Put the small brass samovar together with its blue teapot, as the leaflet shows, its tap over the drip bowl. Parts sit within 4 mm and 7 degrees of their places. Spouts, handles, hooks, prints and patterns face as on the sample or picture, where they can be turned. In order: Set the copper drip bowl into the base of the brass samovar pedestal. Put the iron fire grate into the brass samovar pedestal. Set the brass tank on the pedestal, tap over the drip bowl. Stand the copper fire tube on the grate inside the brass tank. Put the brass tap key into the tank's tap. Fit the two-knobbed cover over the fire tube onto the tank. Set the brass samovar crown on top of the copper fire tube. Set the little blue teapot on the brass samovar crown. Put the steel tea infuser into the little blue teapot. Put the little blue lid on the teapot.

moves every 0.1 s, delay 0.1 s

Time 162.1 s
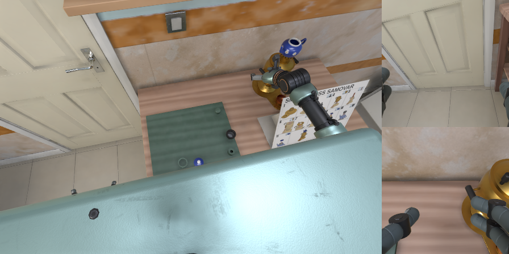C566 R580654385489567574597490523062t500460645i512538646m488539646e607610265 L398691263460542582591530530126t500575645i512426647m488426647e434603169

R477531464501482499500
R478529462501483499500
R479526463501484499500
R481525463501486499500
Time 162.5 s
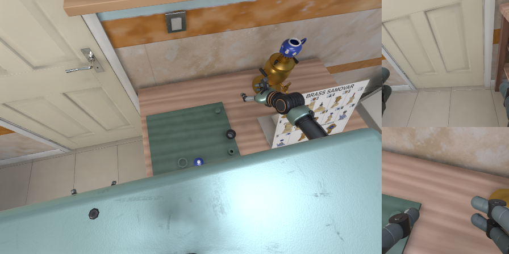C566 R570668369471566569587488548062t500460645i512538646m488539646e607611254 L398691263460542582591530530126t500575645i512426647m488426647e434603169

R483523465502487500500
R483523464501488500500
R484521465501489499500
R485521465501489500500
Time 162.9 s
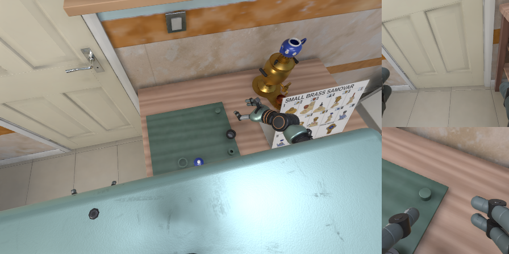C566 R562679353458565564576486564062t500460645i512538646m488539646e605612244 L398691263460541582591530530126t500575645i512426647m488426647e434603169

R486520465501490500500
R486519466502491500500
R488517470501492500500
R491512478501493500500
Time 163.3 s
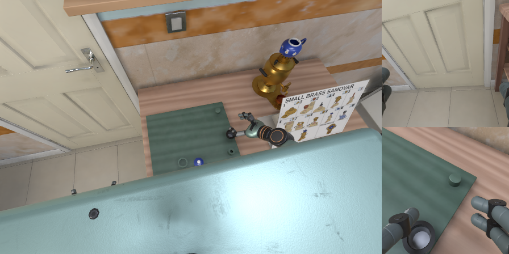C566 R556687340451564559567485573062t500460645i512538646m488539646e601613236 L399691263460541582591530530126t500575645i512426647m488426647e434603169

R494507486
R497503494500498500500
R499501499
hold
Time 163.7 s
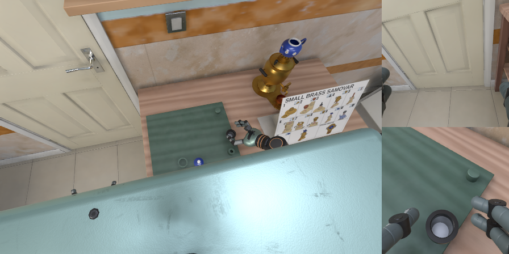C566 R553692331446563556561484577062t500460645i512538646m488539646e599613232 L399691263460541582591530530126t500575645i512426647m488426647e434603169

hold
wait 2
R500500501
R501500502
R500500501
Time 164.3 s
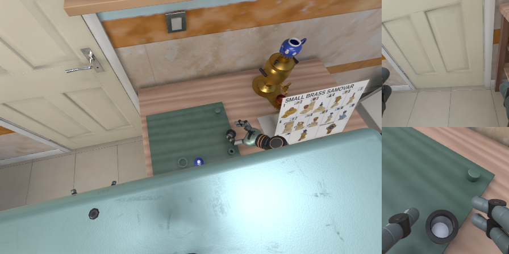C566 R553692331446563556561484578062t500460645i512538646m488539646e599613233 L399691263460541582591530530126t500575645i512426647m488426647e434603169

hold
hold
R499508499
R499516499500500499500
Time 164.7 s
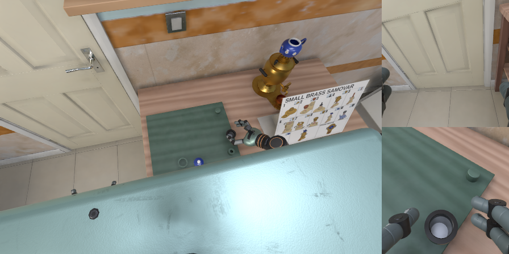C566 R553692331446563556561484578062t500460645i512538646m488539646e599613233 L399691263460541582591530530126t500575645i512426647m488426647e434603169

R499517500
R499515500
R500513500
R500511500
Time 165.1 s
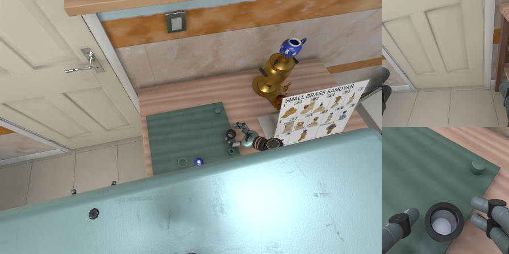C566 R553700331446563556560483578062t500460645i512538646m488539646e595617234 L399691263460542582591530530126t500575645i512426647m488426647e434603169

hold
R500501500
hold
Rt500504500i500496500m500496500
Rt500512500i500488500m500488500
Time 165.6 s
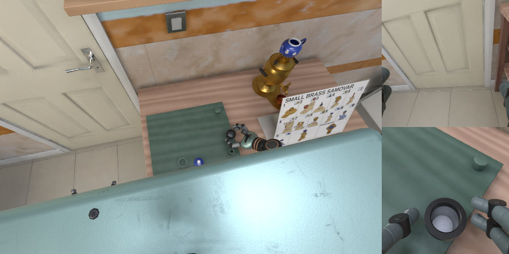C566 R553702331446563556560483578062t500460645i512538646m488539646e593618235 L399691263460541582591530530126t500575645i512426647m488426647e434603169

Rt500509500i500493500m500492500
Rt500504500i500497500m500497500
Rt500507498i500495499m500495499
Rt500511497i500492498m500491498
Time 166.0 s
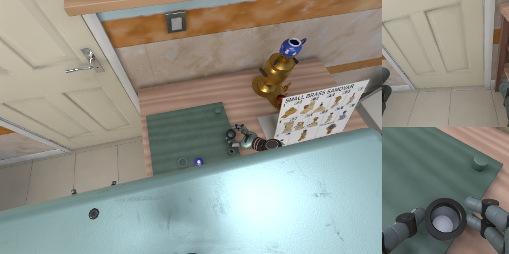C566 R553702331446563556560483578046t500468645i512531646m488532647e593618235 L399691263460541582591530530126t500575645i512426647m488426647e434603169

Rt500510498i500492499
Rt500509498i500494499m500489498
Ri500496500m500488498
Rm500487498
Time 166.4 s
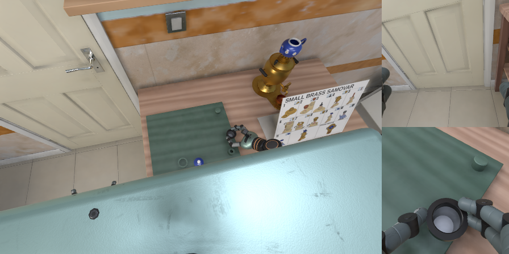C566 R553702331446563556560483578039t500471645i512522645m488532647e593618235 L399691263460541582591530530126t500575645i512426647m488426647e434603169

Rt500509499i500498500
R500498500
R500493500
R501486501t500510498i500498500m500486497
R503478506t500509498i500499500m500487498
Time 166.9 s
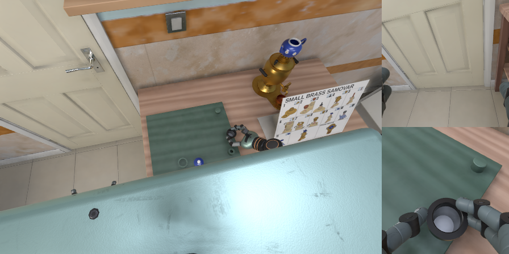C566 R553700331446563556561483578037t500472645i512520645m488532647e593617235 L399691263460541582591530530126t500575645i512426647m488426647e434603169

R505472513500501500500t500508498i500500501m500488498
R509468525500502500500t500507498i500502500m500489498
R513465534500502500500t500506498m500490498
R515464540500503500500t500505499i500502500
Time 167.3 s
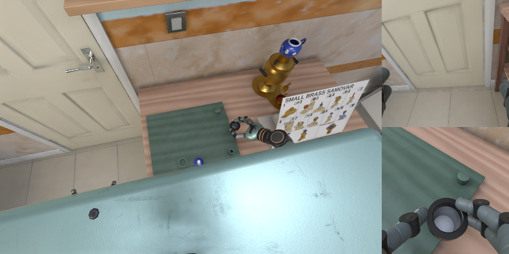C566 R556687339447563557562483577038t500472645i512520645m488532647e601614237 L399691263460541582591530530126t500575645i512426647m488426647e434603169

R516467541500504500500m500489498
R516466542501504500500t500508498i500499500m500487497
R516467539501504500500t500509498m500486497
R517465539501505500500
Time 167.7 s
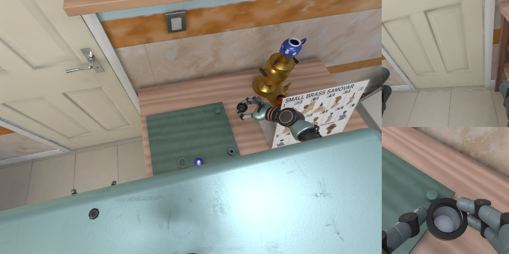C566 R562675355450563559565483574038t500471645i512521645m488532647e609609248 L398691263460541582591530530126t500575645i512426647m488426647e434603169

R518464538500506499500
R517463536500506499500t500508498m500489498
R517462535501506500500
R517462533500507500500t500507498i500501500
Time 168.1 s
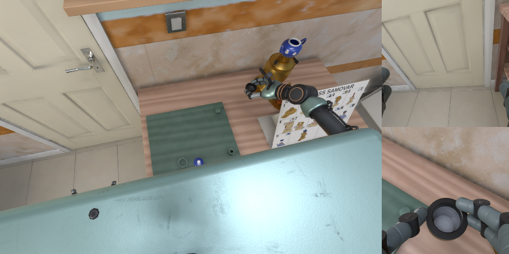C566 R571657374456563563572482568038t500471645i512520645m488532647e615603260 L398691263460541582591530530126t500575645i512426647m488426647e434603169

R518460532500507500500
R518459530501507500500
R518459529501508499500
R520460529500509499500t500509498i500499500m500487497
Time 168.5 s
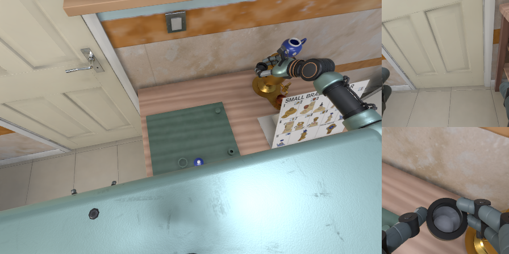C566 R579639388463563568578482559038t500471645i512521645m488532647e619597270 L398691263460542582591530530126t500575645i512426647m488426647e434603169

R522460529500509500500
R524462529500510500500
R527466529500512499500i500499500
R532472530501513499500
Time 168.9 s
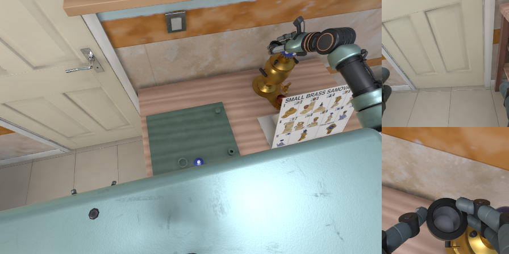C566 R590623401474564572586482547038t500471645i512520645m488532647e619592280 L398691263460542582591530530126t500575645i512426647m488426647e434603169

R536479531501514499500
R538488530500515500500t500508498m500489498
R538495528500515500500
R531500522501513499500i500501500
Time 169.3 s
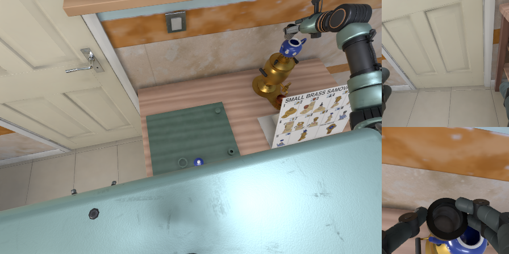C566 R607615415490564576594482528037t500471645i512520645m488532647e613592291 L398691263460542581591530530126t500575645i512426647m488426647e434603168

R521502514501509499500t500507499
R512501506m500488498
R504499500500502499500
hold
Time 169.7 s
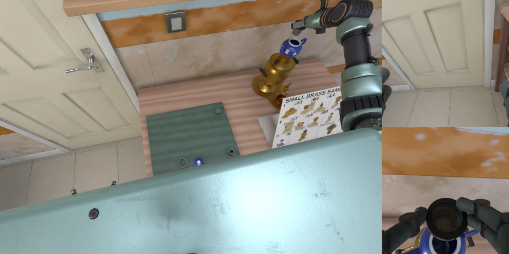C566 R615616421498564577597482518038t500471646i512521645m488532647e608592298 L398691262460542581591530530126t500575645i512426647m488426647e434603168

Ri500501500m500490498
R499499499t500507498
Rt500506498m500491498
R501501495501500500500
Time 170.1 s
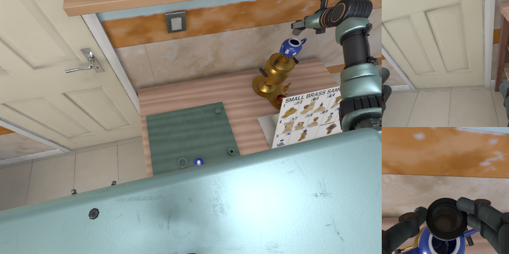C566 R615616421499564577597481517039t500471646i512521645m488531647e607592298 L398691263460542581591530530126t500575645i512426647m488426647e434603168

R505505488502500500500t500507499m500489498
R507510487503500500500t500509498i500498500m500487497
R504515490t500511498m500486497
R501516495
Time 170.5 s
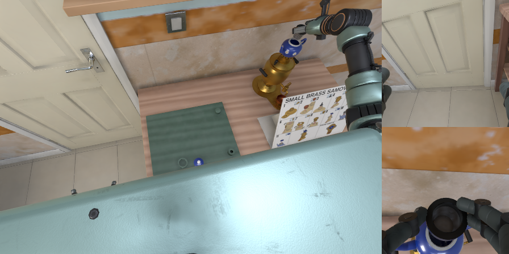C566 R617620418499562579597481516038t500471646i512521645m488531647e611592293 L398691263460542582591530530126t500575645i512426647m488426647e434603169

R499514499t500509498m500488498
R499512500t500507498i500501500m500489498
R499510499t500505498i500502500m500490498
R499509498t500504499i500503501m500491498
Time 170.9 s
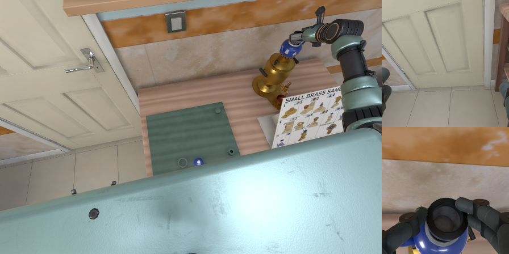C566 R618627417499562579597481516038t500471646i512520645m488532647e610594292 L399691262460542581591530530126t500575645i512426647m488426647e434603168

R500508498
R500508498t500508498i500499500m500488497
R500507499t500510497i500498499m500487497
R499505499t500510498
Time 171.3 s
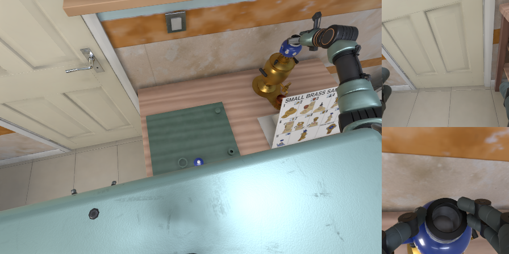C566 R618631417499562579597481516039t500471645i512522646m488531647e609596292 L398691263460542582591530530126t500575645i512426647m488426647e434603169

R499502499
hold
Rm500488498
hold
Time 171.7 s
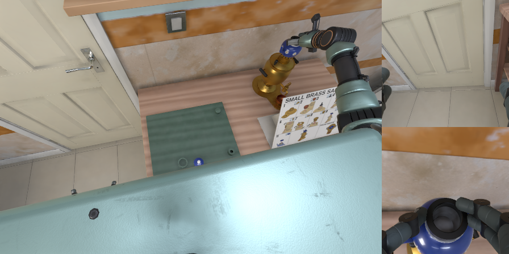C566 R618632417499561579597481516038t500471645i512520645m488531647e608596292 L399691263460542582591530530126t500575645i512426647m488426647e434603169

Rt500504499m500494499
Rt500499500m500499500
Rt500498500i500502500m500501500
Rt500497500i500503500m500502500
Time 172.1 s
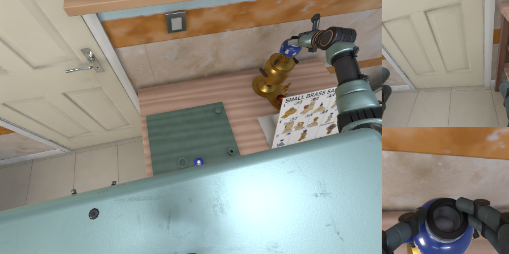C566 R618632417499561579597481516038t500471645i512520645m488533647e608596292 L399691263460542582591530530126t500575645i512426647m488426647e434603169

Rt500496500i500505500m500503500
Rt500492500i500512501m500507500
Rt500489500i500514502
Rt500493500i500512501m500503499
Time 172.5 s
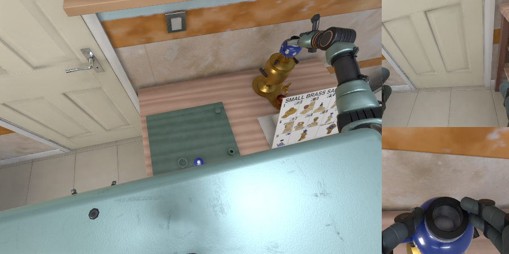C566 R618633417499562579597481516051t500465645i512528645m488537647e608596292 L398691263460542581591530530126t500575645i512426647m488426647e434603168

Rt500497500i500507501
Ri500504500
R499493499
R499485499500499500500
